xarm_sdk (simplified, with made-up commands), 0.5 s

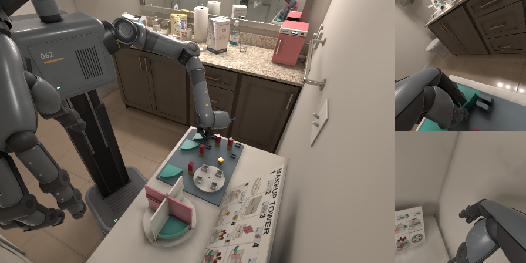R 701 -169 578, -2 23 -97, 86 -49 -14, 96, tips 17 -13 122, 29 106 123, 6 107 125, -18 107 121. L 401 412 28, 0 -1 -100, 98 -22 1, 0, tips 17 -37 123, 24 -53 124, 6 -53 124, -13 -41 66. Camera 910 -172 769, -52 52 -68, 69 72 3
right.set_servo_cartesian([700.9, -169.4, 578.3, -171.8, -10.9, 58.8])
right.set_gripper_position(850)
right.move_thumb(16.8, -12.7, 121.9)
right.move_index(29.1, 106.0, 123.5)
right.move_middle(5.6, 107.0, 124.6)
right.move_ring(-18.0, 106.8, 121.1)
left.set_servo_cartesian([400.7, 412.3, 27.8, 179.7, 0.4, 77.3])
left.set_gripper_position(0)
left.move_thumb(16.8, -36.7, 123.2)
left.move_index(24.0, -52.8, 124.3)
left.move_middle(5.6, -53.0, 124.0)
left.move_ring(-13.1, -40.5, 66.3)

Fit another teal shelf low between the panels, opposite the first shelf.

right.set_servo_cartesian([701.9, -168.8, 578.2, -171.8, -10.9, 58.7])
left.set_servo_cartesian([400.5, 412.0, 59.5, 179.6, 0.7, 77.2])
left.move_thumb(21.8, -72.7, 104.2)
left.move_index(23.1, -35.6, 115.2)
left.move_middle(5.6, -36.0, 113.8)
left.move_ring(-13.2, -40.5, 61.1)
